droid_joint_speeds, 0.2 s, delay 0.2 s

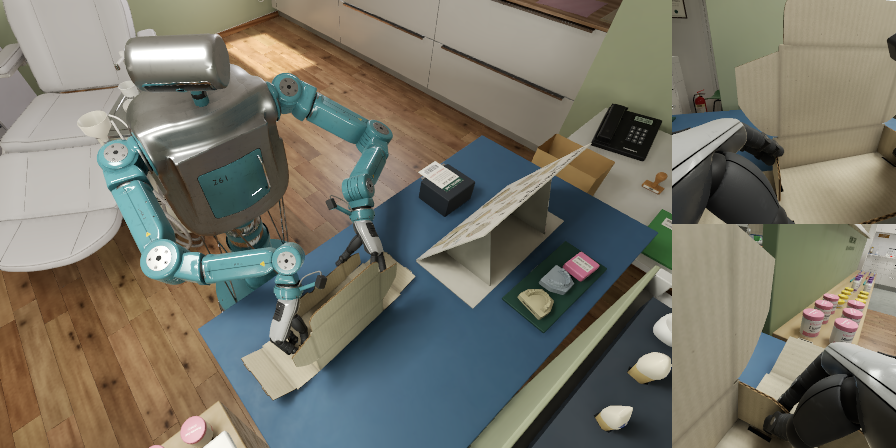R joints 81 9 -76 71 23 -100 142, 672 -108 36, 52 14 -84, 22 -97 -3, 0, tips 16 40 124, 17 51 125, 6 45 63. L joints 59 42 -53 108 37 -52 83, 596 103 65, 20 -65 -74, -98 -18 -10, 96, tips 15 13 123, 21 -106 124, 4 -107 125. Torso joints 257. Base. Camera 1011 -198 898, -54 33 -77, 58 81 -6

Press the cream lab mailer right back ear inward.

[0.00, 0.00, 0.00, 0.00, 0.00, 0.00, 0.00, 1.00, 0.000, 0.000, 0.000, 0.000, 0.000, 0.000, 0.000, 0.000, 0.000, 0.05, -0.10, -0.02, -0.12, -0.01, 0.00, -0.03, 0.01, 0.000, 0.000, 0.000, 0.000, 0.000, 0.000, 0.000, 0.000, 0.000, 0.000, 0.000, 0.000, 0.00]
